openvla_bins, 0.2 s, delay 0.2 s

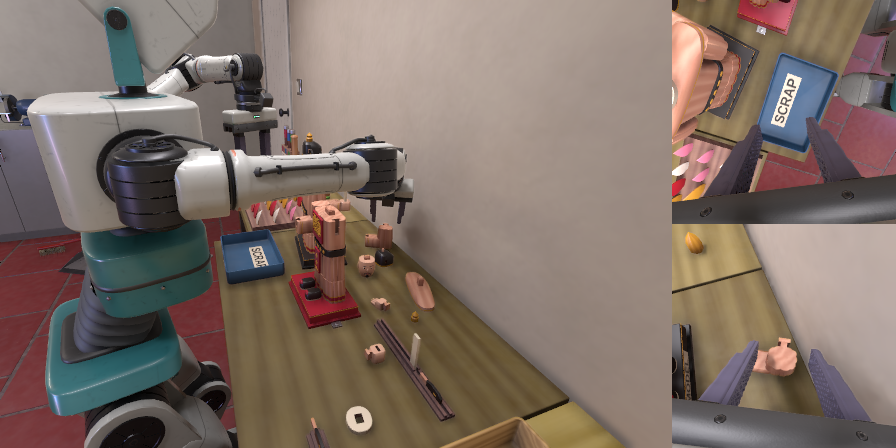R 154 -19 1069, 8 53 85, 99 8 -14, 65. L -211 -127 920, -1 91 41, -67 30 -68, 57. Base. Camera 518, 1 -91 -41

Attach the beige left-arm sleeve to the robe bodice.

128 141 133 128 128 128 130 128 128 128 128 128 128 113 128 128 128
